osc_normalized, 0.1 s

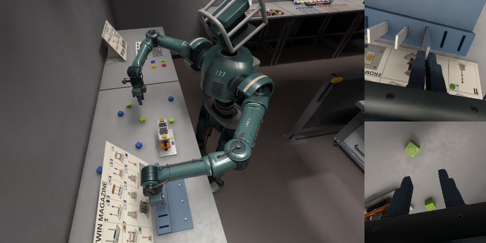R 418 -299 169, -1 0 -100, -57 -82 1, 40. L 584 295 149, -3 -1 -100, 35 94 -2, 4. Base. Camera 626 581 919, -34 -58 -74, -86 51 -1

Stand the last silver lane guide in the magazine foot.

[0.000, 0.000, 0.000, 0.000, 0.000, 0.000, 0.28, 0.000, 0.000, 0.061, 0.000, 0.000, 0.000, 0.99, 0.000, 0.000, 0.000]
